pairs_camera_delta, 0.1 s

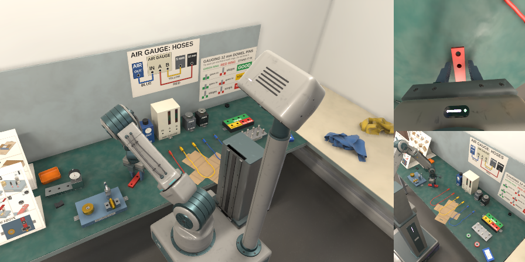R -299 227 1435, -2 77 63, 92 26 -29, 42. Base. Camera 1908, 3 -77 -63

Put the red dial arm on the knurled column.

position x=+0 y=+0 z=+0 grip=-30 | base forward=+0 left=+0 turn_left=+0.0
